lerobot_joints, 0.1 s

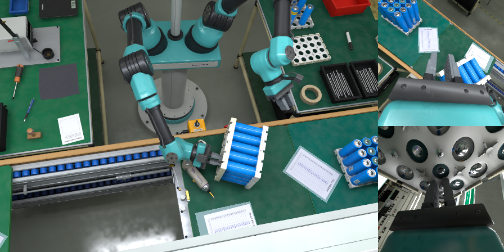R joints -10 62 67 94 54 85, 776 113 988, 35 94 0, -75 28 60, 14. L joints -5 15 91 103 -45 76, 652 353 1216, 68 48 -55, 58 -82 1, 20. Camera 1180 -141 2257, -41 10 -91, 10 99 7
{"right_j1.pos": -10.2, "right_j2.pos": 61.9, "right_j3.pos": 66.7, "right_j4.pos": 94.5, "right_j5.pos": 53.9, "right_j6.pos": 84.7, "right_grip.pos": 15, "left_j1.pos": -4.5, "left_j2.pos": 14.9, "left_j3.pos": 91.5, "left_j4.pos": 103.4, "left_j5.pos": -45.2, "left_j6.pos": 75.8, "left_grip.pos": 21}

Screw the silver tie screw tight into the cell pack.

{"right_j1.pos": -10.2, "right_j2.pos": 62.1, "right_j3.pos": 66.5, "right_j4.pos": 94.4, "right_j5.pos": 54.2, "right_j6.pos": 59.0, "right_grip.pos": 15, "left_j1.pos": -4.5, "left_j2.pos": 14.9, "left_j3.pos": 91.5, "left_j4.pos": 103.4, "left_j5.pos": -45.2, "left_j6.pos": 75.8, "left_grip.pos": 21}
